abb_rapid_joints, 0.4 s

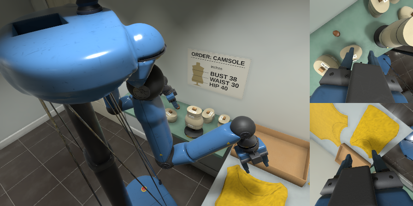R joints 40 0 131 0 -109 76, 375 -464 1107, 29 -24 -93, -84 40 -36, 62. L joints -4 -8 114 3 -85 -17, 460 175 976, 36 -8 -93, -36 -93 -6, 45. Torso joints 831. Base. Camera -121 -649 1778, 36 70 -61, 84 -53 -10
T_ROB_R: MoveAbsJ [40.1,0.4,131.0,0.1,-109.5,76.3], vmax, fine, tool0;
T_ROB_R: g_MoveTo 62.4;
T_ROB_L: MoveAbsJ [-4.2,-8.3,114.5,3.2,-84.5,-17.0], vmax, fine, tool0;
T_ROB_L: g_MoveTo 45.1;
Set_torso [830.6];
Set_base [0.0,0.0,0.0];

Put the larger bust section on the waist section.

T_ROB_R: MoveAbsJ [40.1,0.5,130.9,0.0,-109.4,76.3], vmax, fine, tool0;
T_ROB_L: MoveAbsJ [0.9,-14.4,108.3,-0.4,-66.6,0.1], vmax, fine, tool0;
Set_base [0.0,0.2,0.0];
